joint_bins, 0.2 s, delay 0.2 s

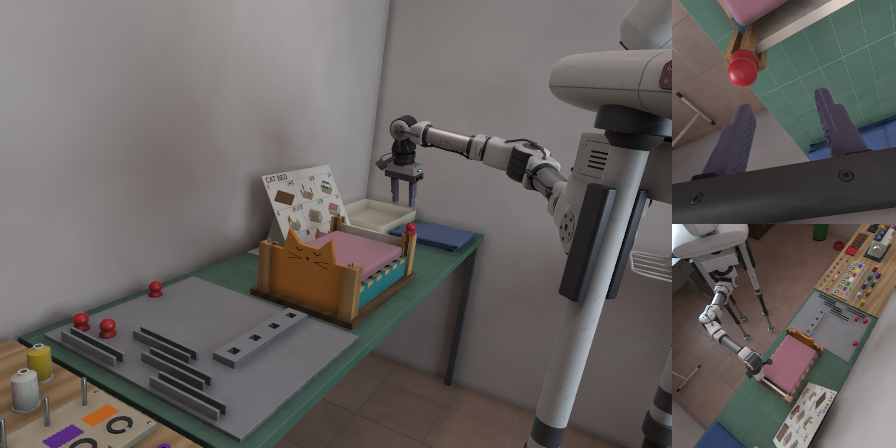R joints 28 101 -89 64 -93 99 -78, 896 7 1005, 8 -20 -98, 92 39 0, 52. Torso joints 634. Base. Camera -351 791 1318, 88 -40 -27, -38 -92 10

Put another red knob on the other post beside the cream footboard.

136 120 129 144 114 106 80 120 130 128 128 128
